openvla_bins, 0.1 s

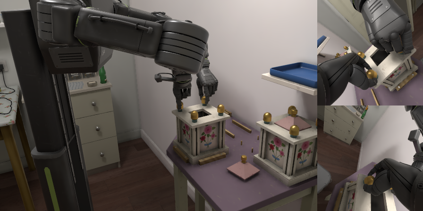R 73 0 1001, 6 94 35, 3 -35 94, 12, tips 11 23 104, 14 58 105, 5 36 58, -8 33 52, -17 33 47. L 171 -23 1040, 5 92 40, -31 -36 88, 11, tips 13 -24 103, 12 -59 105, 5 -36 57, -8 -34 52, -18 -34 47. Base. Camera 555, -6 -93 -37

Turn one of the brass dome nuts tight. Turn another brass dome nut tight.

129 128 128 127 90 113 36 128 128 127 128 125 128 128 128 128 128 128 128 128 128 128 128 128 128 126 91 112 18 128 122 126 128 134 126 128 128 127 127 128 126 128 128 128 128 128 128
